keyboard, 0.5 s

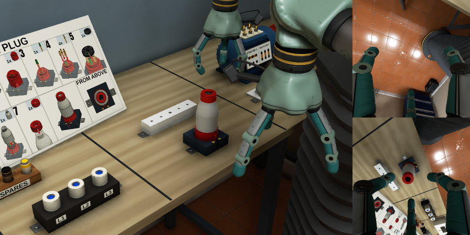R 116 493 1035, 0 100 0, -24 0 -97, 79, tips 0 -47 147, 41 23 147, -41 24 147. L 169 424 589, 0 100 0, -7 0 100, 142, tips 0 82 147, 71 -41 147, -71 -41 147. Camera 729, 1 53 85, 100 -2 0

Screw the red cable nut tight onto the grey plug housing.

R> d3 r6 s1
